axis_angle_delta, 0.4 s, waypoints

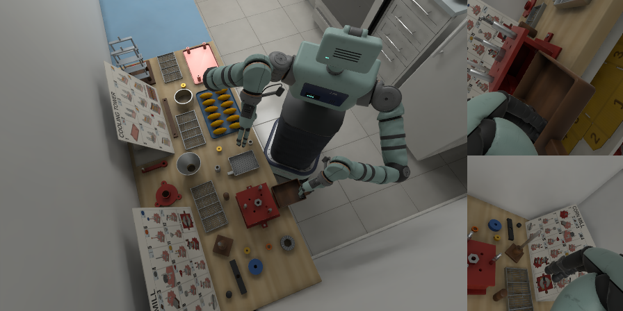R 517 -218 358, 0 0 -100, 100 0 0, 81, tips 13 -10 103, 18 89 104, 3 90 105. L 541 71 32, 18 11 -98, -64 77 -3, 25, tips 13 -18 104, 17 -55 105, 4 -56 105. Base. Camera 875 -104 1047, -35 -17 -92, -37 93 -3

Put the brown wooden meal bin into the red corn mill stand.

right position: 0.0 0.0 0.0; rotation: -0.16 0.98 0.07 0.1; thumb: 0.0 0.0 0.0
left position: 1.3 -1.0 -0.5; rotation: 0.05 0.02 -1.00 2.6; gripper: 1.0; thumb: 0.1 -1.6 -0.4; index: 0.0 1.1 -0.3; middle: 0.0 0.5 -0.2
base: 0.0 0.0 0.0
